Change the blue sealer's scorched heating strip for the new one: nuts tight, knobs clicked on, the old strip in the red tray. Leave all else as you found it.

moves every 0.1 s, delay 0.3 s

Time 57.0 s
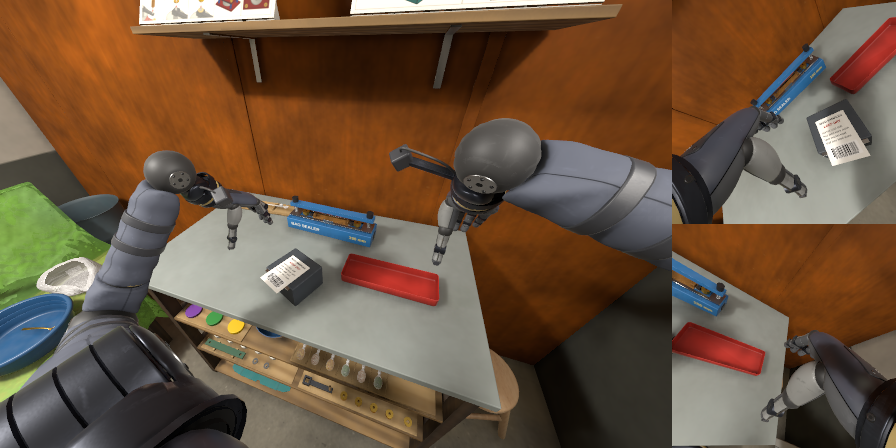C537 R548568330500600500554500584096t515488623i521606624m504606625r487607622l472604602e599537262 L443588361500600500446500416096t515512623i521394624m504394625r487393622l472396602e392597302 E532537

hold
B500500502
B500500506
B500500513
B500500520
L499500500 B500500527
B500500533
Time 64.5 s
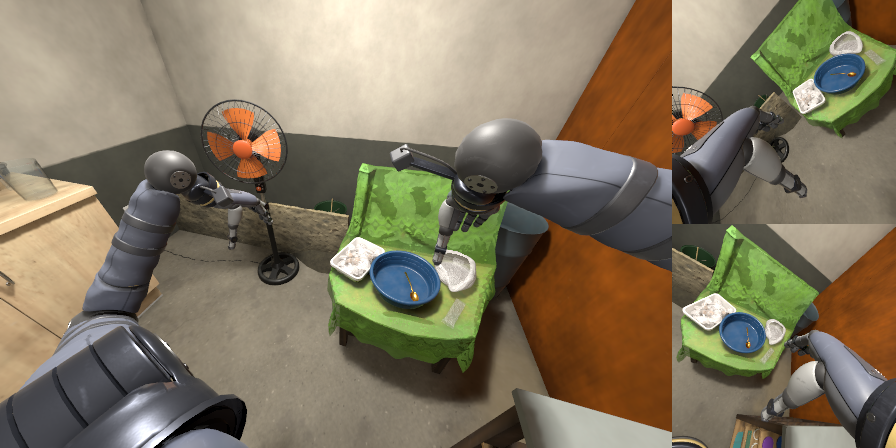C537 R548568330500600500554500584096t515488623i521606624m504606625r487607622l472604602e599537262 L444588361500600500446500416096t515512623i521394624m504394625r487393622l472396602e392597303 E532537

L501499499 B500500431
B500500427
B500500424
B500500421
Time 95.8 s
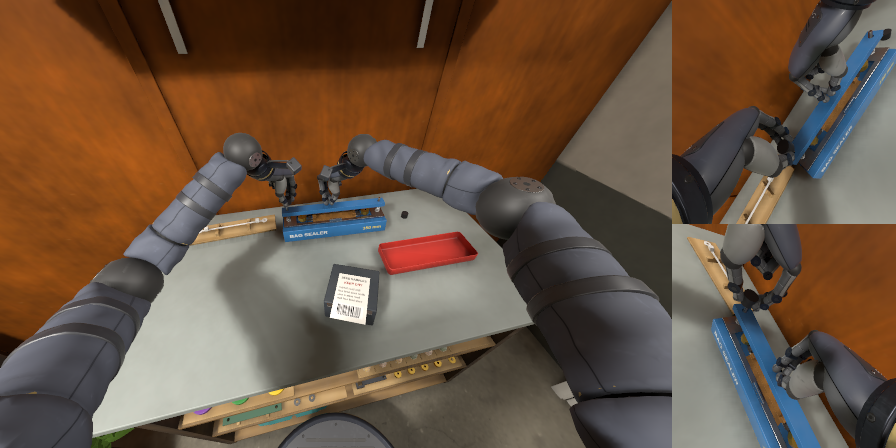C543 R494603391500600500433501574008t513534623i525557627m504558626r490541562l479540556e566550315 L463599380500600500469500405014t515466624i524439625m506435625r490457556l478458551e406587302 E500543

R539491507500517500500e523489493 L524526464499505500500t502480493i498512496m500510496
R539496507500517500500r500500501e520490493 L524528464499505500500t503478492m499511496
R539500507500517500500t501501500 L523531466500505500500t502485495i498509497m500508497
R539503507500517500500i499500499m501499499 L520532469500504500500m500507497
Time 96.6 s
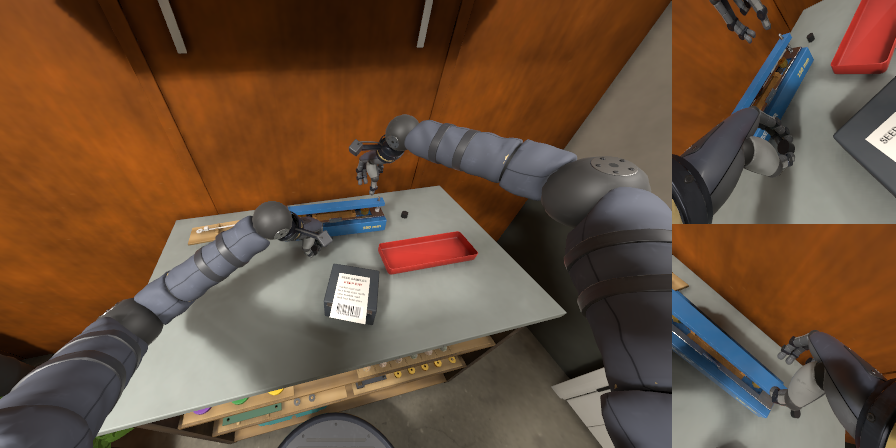C543 R525595396500600500474500597045t514517624i524576625m506577625r490540566l479539559e583542309 L483622349500600501457501410015t515467624i524439625m506435625r490457556l478458551e405603291 E500543

R502509500 L500507500t501496499i499502499m500502499
R500503500500500500500 Lt500501500i500499500m500499500
R500500500 L500500500t500502500i500498500m500498500
Lt500503500i500497500m500497500
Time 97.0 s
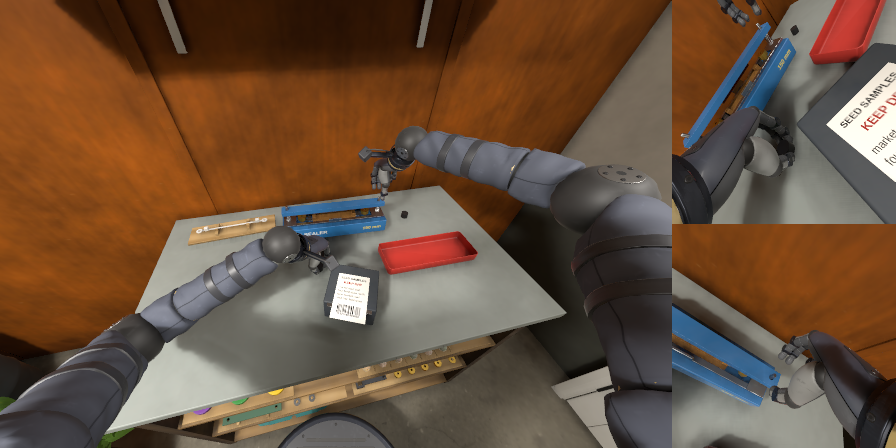C543 R532602397500600500485500599044t515518625i524577625m506576625r490540566l479539559e585545309 L485631346500600500456500410015t515467624i524438626m506435625r490457556l478458551e405606288 E500543

Lt500504500i500496500m500496500
Lt500509500i500490500m500492500r500502504l500501503
Lt500508500i500492500m500495500r500501504
Lt500506500m500498500r500502507l501502506
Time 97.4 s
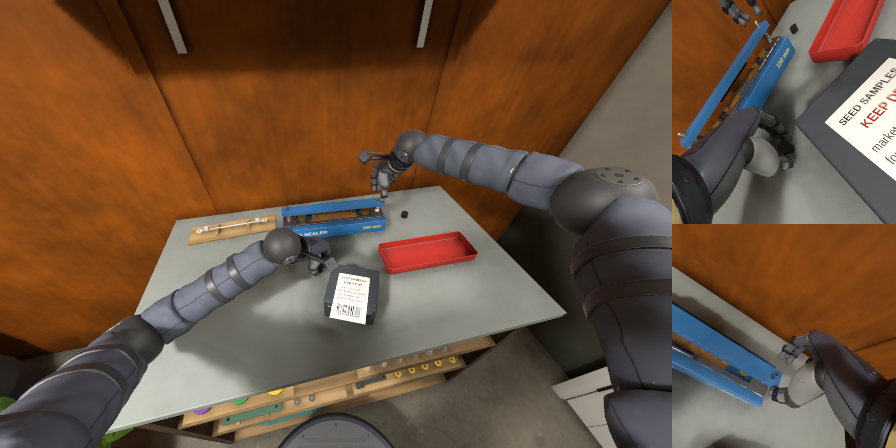C543 R532602397500600500485500599044t515518625i524577625m506576625r490540566l479539559e585545309 L485632346500600500456500410022t515470624i524435626m506432625r490457556l478458551e405606288 E500543

Ll500501503
Lr500500503
Lr500500502l500500502
Lr500500502
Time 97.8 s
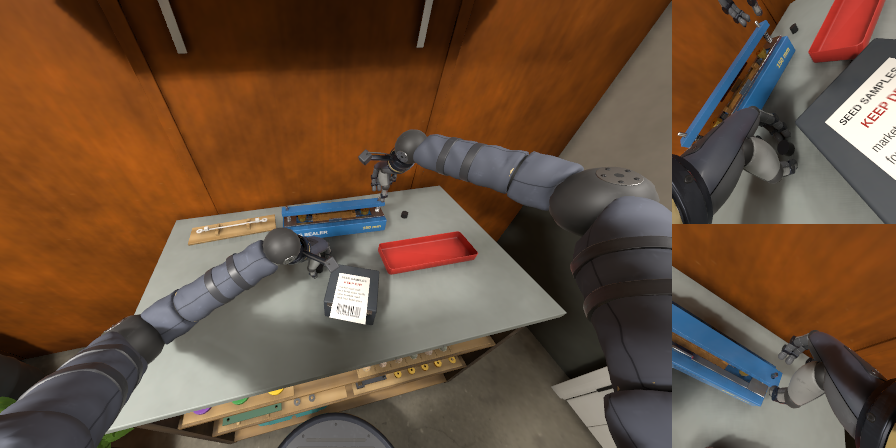C543 R532602397500600500485500599044t515518625i524577625m506576625r490540566l479539559e585545309 L485632346500600500456500410037t515479624i524427626m506427625r490459562l479461556e405606288 E500543

hold
Lr500500501l501500502
hold
hold
L500499499
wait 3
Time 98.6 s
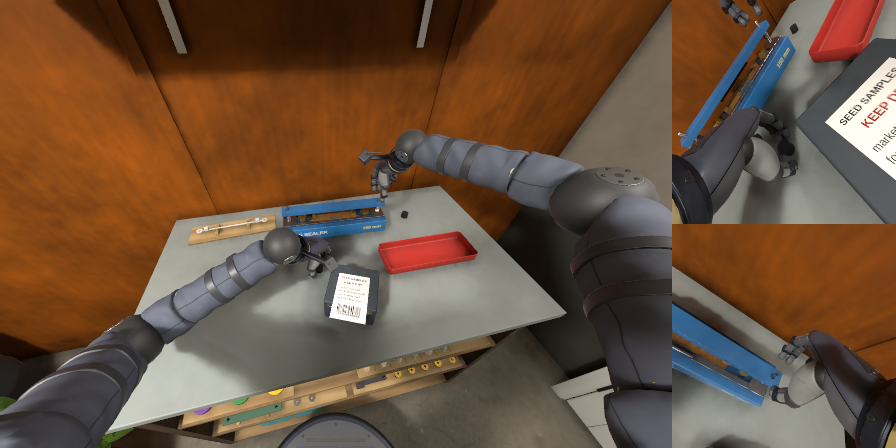C543 R532602397500600500485500599044t515518625i524577625m506576625r490540566l479539559e585545309 L485631346500600500456500410038t515479624i524427626m506427625r490459566l479461559e405606288 E500543

L499488501t500503500i500497500m500497500
L498475504500498500500
L492465513500494500500
L486462522500490500500
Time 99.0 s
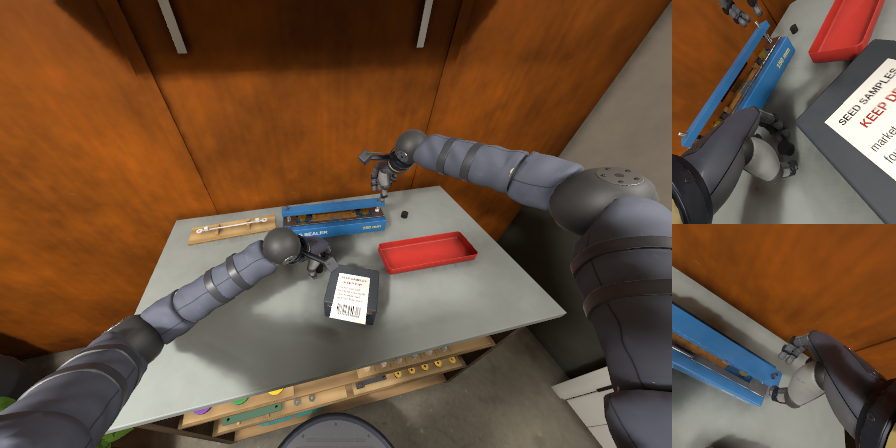C543 R532602397500600500485500599044t515518625i524577625m506576625r490540566l479539559e585545309 L484630346500600500456500410039t515480624i524426626m506426625r490459566l479461559e405605289 E500543

L481463529500487500500
L478467533500485500500
L476470536500484500500
L475472538500484500500
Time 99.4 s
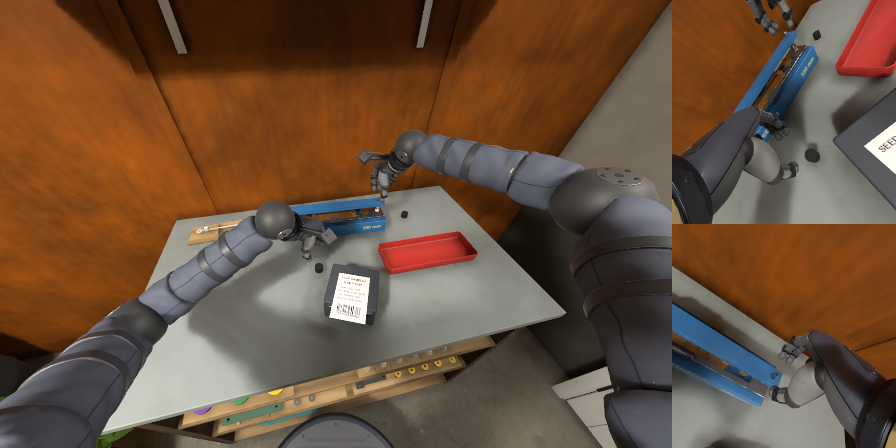C543 R532602397500600500485500599044t515518625i524577625m506576625r490540566l479539559e585545309 L479614355500600500469500405043t515482624i524424626m506424625r490459566l479461559e407599295 E500543

L474475539500483501500
L474479540501482501500e507477515
L476487537501483500500
L479495531501486500500
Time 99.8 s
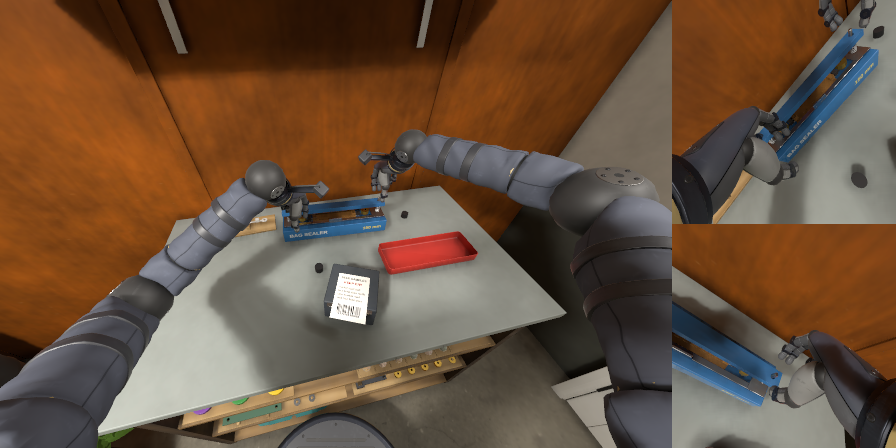C543 R532602397500600500485500599044t515518625i524577625m506576625r490540566l479539559e585545309 L468602371500600499493499400043t515482624i524424626m506424625r490459566l479461559e410590302 E500543

L486504520500491500500
L494509510501496500500
L498508504501498501500
L499505501
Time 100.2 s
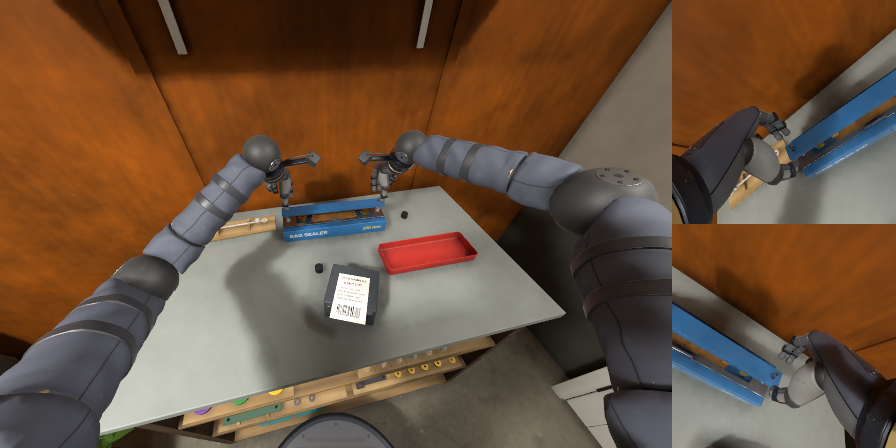C543 R532602397500600500485500599044t515518625i524577625m506576625r490540566l479539559e585545309 L460599384500600499513499401043t515482624i524424626m506424625r490459566l479461559e413585306 E500543

hold
hold
hold
R500510500 L500510500
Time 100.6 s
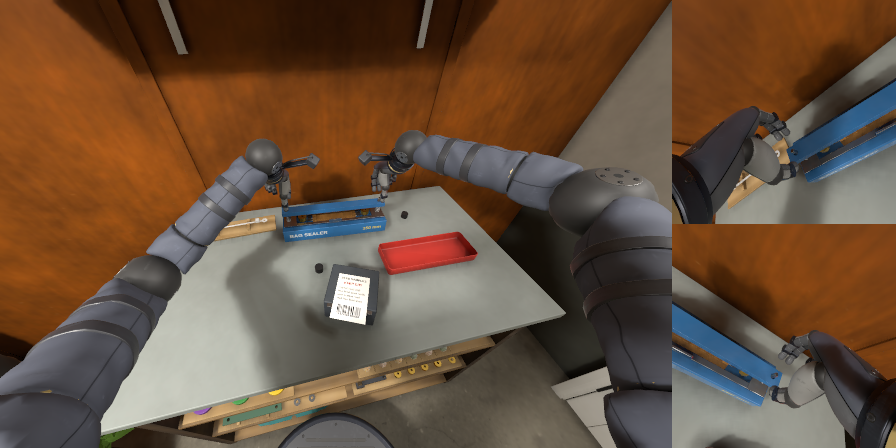C543 R532602397500600500485500599044t515518625i524577625m506576625r490540566l479539559e585545309 L459602386500600500515500401043t515482624i524424626m506424625r490459566l479461559e413586306 E500543

R500519500 L500520500
R500521500 L500521501
R501516500 L500516501
R500508500 L500508499
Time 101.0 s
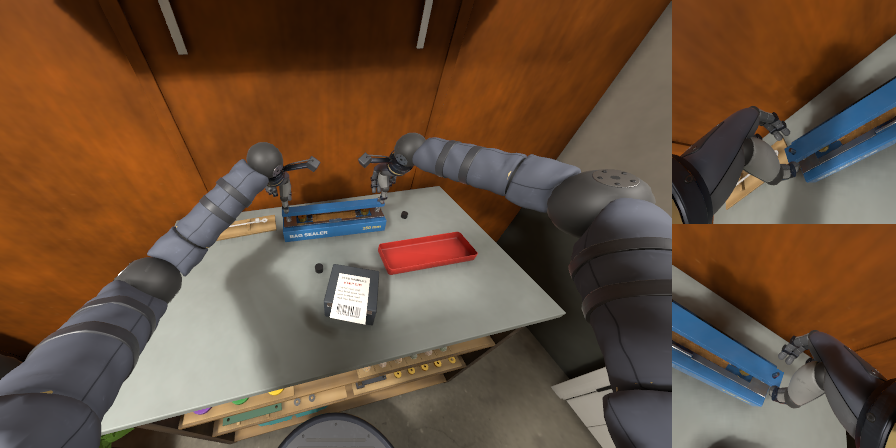C543 R532606397500600500485500599044t515518625i524577625m506576625r490540566l479539559e585547309 L459606386499600500515500401043t515482624i524424626m506424625r490459566l479461559e413588305 E500543

hold
hold
Rt500505499i500496500m500496500 L500500500t500495500i500505500m500504500
Lt500494500i500506500m500505500
